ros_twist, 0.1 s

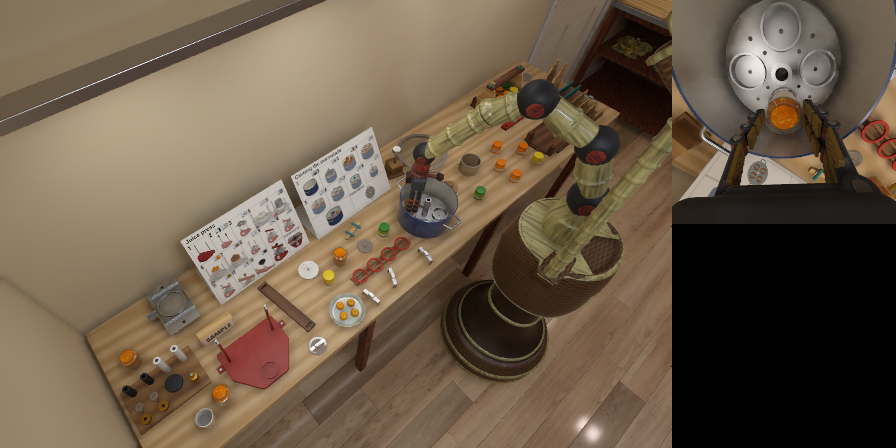R 540 232 92, 1 0 -100, -66 75 0, 61. Base. Camera -10 1190 1435, 42 -40 -82, -69 -73 0

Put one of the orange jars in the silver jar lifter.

twist: {linear: {x: -0.003, y: 0.003, z: -0.022}, angular: {x: 0.00, y: 0.00, z: 0.00}}
gripper: {position: 0.052}
cmd_vel: {linear: {x: 0.000, y: 0.000}, angular: {z: 0.00}}
